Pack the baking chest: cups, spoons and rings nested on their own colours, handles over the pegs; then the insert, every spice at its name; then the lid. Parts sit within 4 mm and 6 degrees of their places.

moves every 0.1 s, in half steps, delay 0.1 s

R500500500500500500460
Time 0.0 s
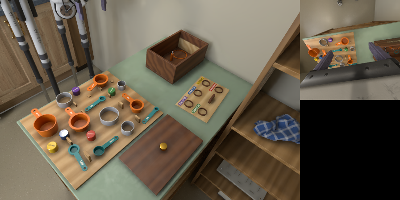C549 R446607461500600500562500578110e469583541

R492506488500500500460
R482514469500500500460
R466524442e516504435
R451536419500502500460e522514400
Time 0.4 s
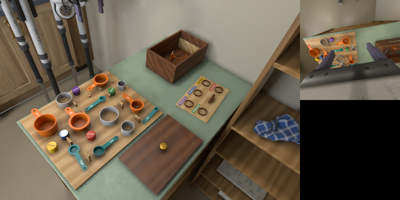C549 R444609456500600500562500578092e469582539

R441544402500502500460e522524376
R438548397500502500467e509516376
R437548396e501526369
R437550396497502500500e492528374
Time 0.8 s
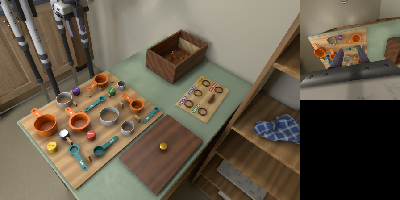C549 R431618436500600501563499577037e473585515

R436554393497504500500e480522382
R438554394
R438556397500502500500
R440558398499504502500
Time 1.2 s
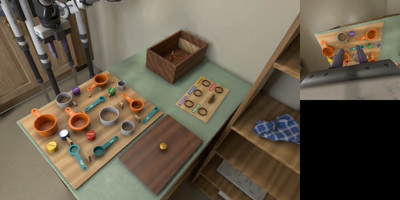C549 R418630414500600501565499576037e469590489

R441562400
R441566400497502500500
R443572404498502499500
R446578406498504499500
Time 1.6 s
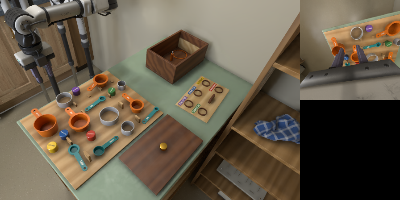C549 R405643393500600501566500575037e459596468

R454586418
R462592433
R477586456
R490568478
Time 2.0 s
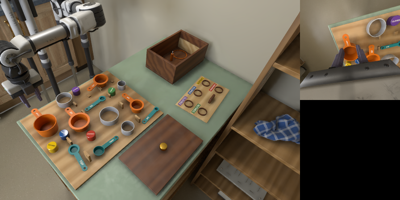C549 R396661377500600501567499574037e447605452

R500542494
R500518500
hold
hold
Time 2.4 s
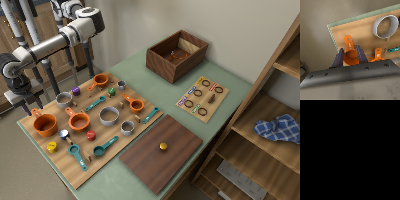C549 R395669375500600500567500574037e446611450

R501502498
R503514500
R502530501499498502500
R502534501
R502528501
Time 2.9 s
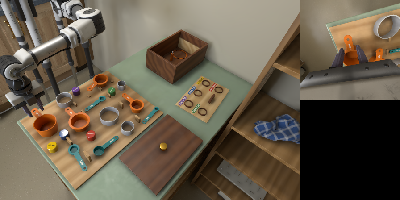C549 R395672375500600500567500574037e447612450

R500518500
R500512500
hold
hold
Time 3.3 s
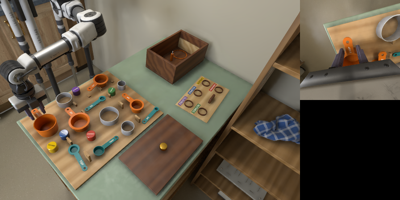C549 R396676375500600500567501575037e447614450

R500500500500500500481
hold
hold
hold
hold
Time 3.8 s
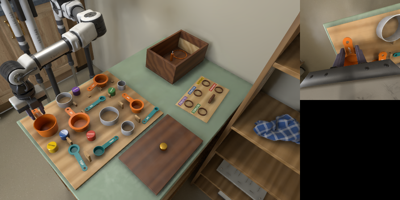C549 R396677375500600500567501575025e447614450

hold
hold
hold
R502476501
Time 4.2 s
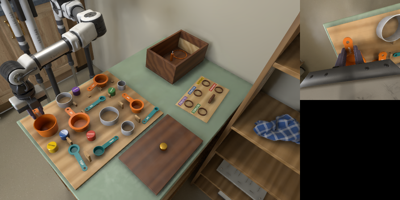C549 R396677375500600500567501575023e447614450

R508450507
R530432523500498500500
R554428541500496500500
R578436559500492500500
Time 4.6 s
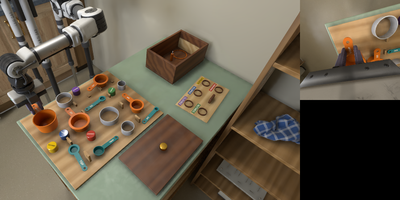C549 R398668377500600499566501575023e449610452

R594452572500488500500
R600466580502480501500
R601474582503474500500
R601478582503468500500e555474602
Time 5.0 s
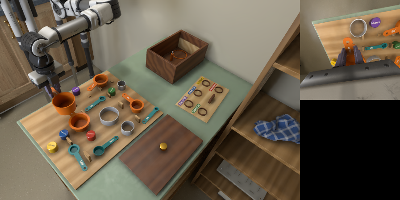C549 R416657392499600499559501581023e464603470

R603480580501464498500
R603478580500462500500
R603478583500462500500
R601478582502462501500e530500607
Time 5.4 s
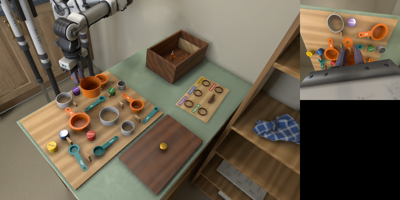C549 R435653407500600499541501591023e474599492

R603478580503462500500e527520597
R603480580501462498500e522522595
R603480580501462498500e510504596
R601478579500462500500
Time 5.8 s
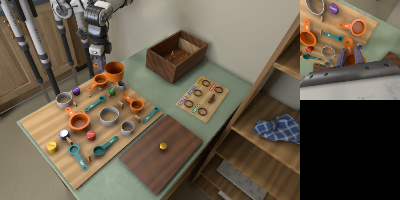C549 R460648426500600499510501599023e480601514

R601478579500462500500
R603480580501462498500
R604478581501462498500
R603478580501462498500
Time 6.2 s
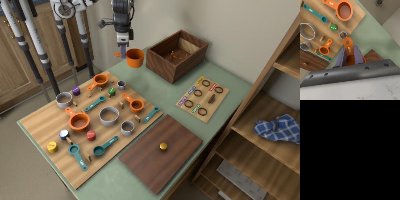C549 R478644441500600499486501599023e479600533

R603478580500462500500
R603482580500462500500
R604484581501462498500
R603490580501464498500
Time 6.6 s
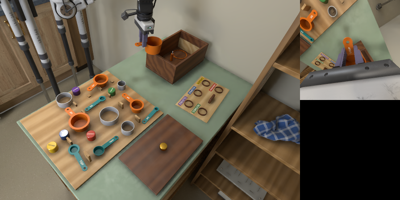C549 R500640459500600499459500591023e477600546

R603496580501466498500e489496525
R603508583501470498500e491492516
R603516580501474498500
R598532576501482498500
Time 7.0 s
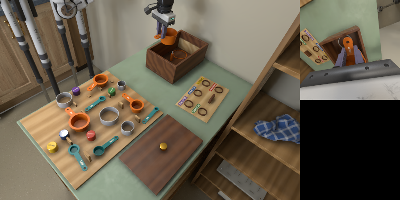C549 R525638478500600500435500576023e475599551

R590550570501488498500
R572574557
R556590542500498497500
R533596526
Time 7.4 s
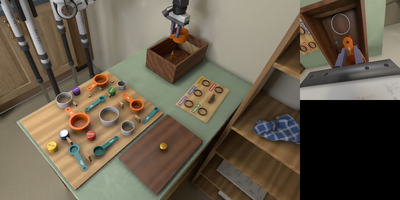C549 R543648493500600500427500568023e476605552

R516592511500500500500
R503572503
R500546500
R498522499
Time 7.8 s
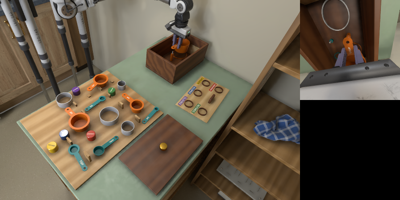C549 R548667497500600500427500568023e478615554

hold
hold
hold
R500500500
R500506503500498500500
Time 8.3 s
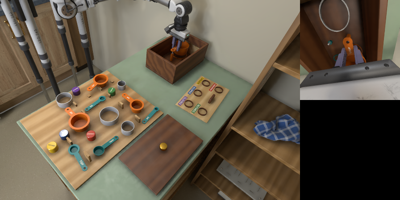C549 R548670497500600500427500568023e478616554

R500510503
R500510503
R500510500
R500510500
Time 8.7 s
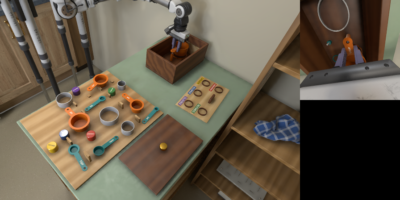C549 R548671497500600500426500567023e478617555

R500512500
R500512500
R500510500
R500510500
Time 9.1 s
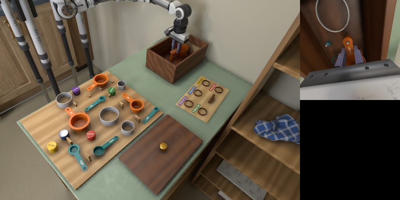C549 R548674497500600500426500567023e478618555

R500508500
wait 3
R500500500500500500510
R500500500500500500507
hold
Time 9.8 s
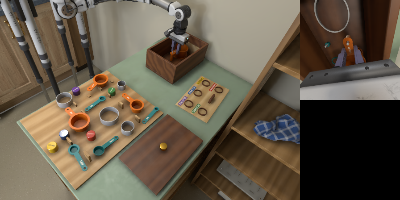C549 R548675497500600500426500567023e478619555

hold
hold
hold
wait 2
R500474500
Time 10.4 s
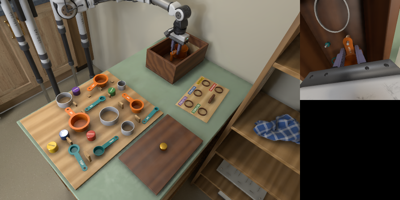C549 R548675497500600500426500567030e478619555

R495446496
R482422482
R460416463500502500500
R436428437500510500500
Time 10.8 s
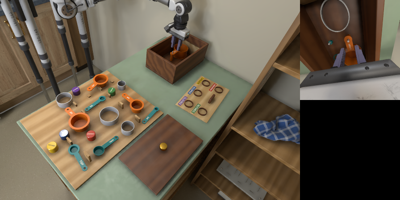C549 R547666496500600500426500567030e478614554

R416450420500516500507
R404472410500526500500
R399488406499534502500
R399498403500542503500
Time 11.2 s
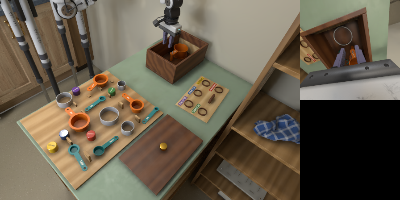C549 R530654480501600500434501576031e477607553

R400504404500546503500
R398506404500548500500
R399508406500548500500
R399506406499548502500
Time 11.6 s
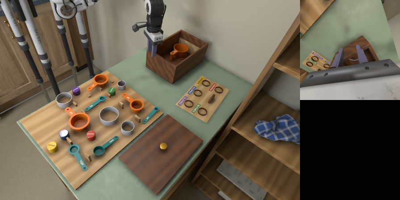C549 R509654460500600500462500593037e479606545

R400508404499548502500
R400508404499548502500
R399508406500548500500
R399506406500548500500
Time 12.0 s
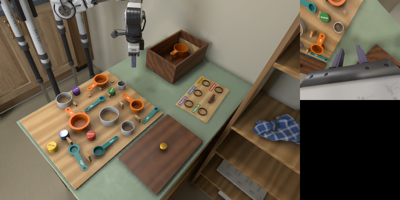C549 R488656440500600500497500600037e482607529

R399506406499548502500
R400508404499548502500
R400508404500548500500
R399508406500546500500
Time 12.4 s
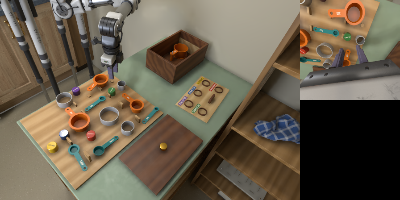C549 R469657422500600500527500596037e481608508

R401508407500544500500
R402508405499536502500
R402512405499528502500
R408526411498518499500
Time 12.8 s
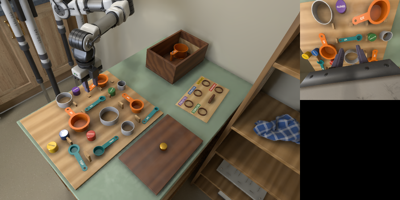C549 R445659399500600501559500580037e474609484

R417538421498510499500
R445548448
R472548474499502502500
R492530491
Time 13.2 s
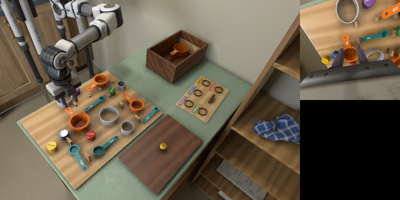C549 R428666383500600501567499574037e464613466

R498510499
hold
hold
R501518498500498500500
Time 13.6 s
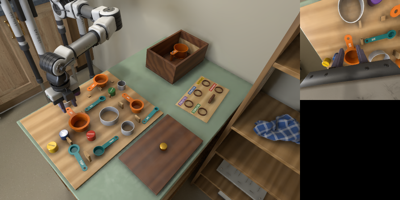C549 R427670382500600500567500574037e464615465

R501536498
R500540500
R500532500
R500522500
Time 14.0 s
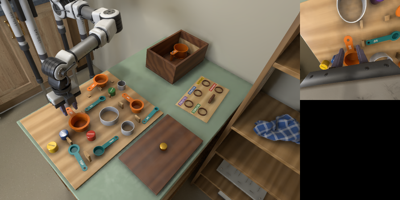C549 R427676382500600500567500575037e464618464

R500514500
hold
R502502501
R500500500500500500483
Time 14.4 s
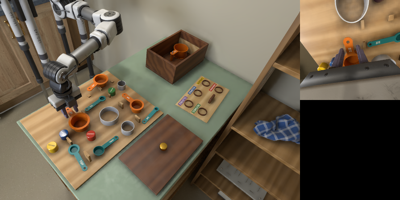C549 R427679382500600500566500575037e464620464

R500500500
hold
hold
hold
hold
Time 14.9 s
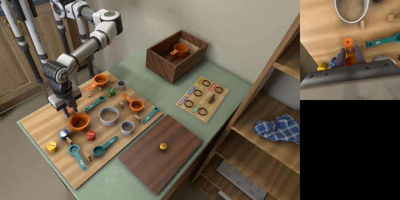C549 R427679382500600500566500575024e464620464

hold
hold
R502478501
R508452507
R526432525500498500500
